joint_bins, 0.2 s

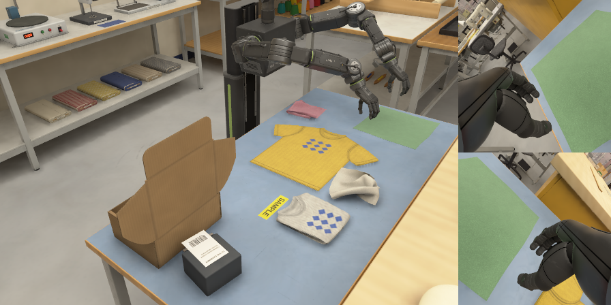R joints 109 26 -121 85 74 -52 70, 643 -113 90, -1 0 -100, 100 -2 -1, 40, tips 13 13 104, 18 66 105, 3 65 105, -10 66 102, -23 67 92. L joints 109 27 -121 79 79 -49 59, 663 139 100, -1 0 -100, -100 2 1, 40, tips 13 -13 105, 17 -65 106, 3 -66 106, -11 -66 102, -23 -68 92. Torso joints 616. Base. Camera 1186 -1587 882, -56 62 -55, 76 65 -4

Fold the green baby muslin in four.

111 108 131 84 139 135 107 126 128 128 128 128 128 128 128 128 128 128 128 128 128 128 128 111 109 132 88 138 136 107 125 128 128 128 128 128 128 128 128 128 128 128 128 128 128 128 128 128 128 128
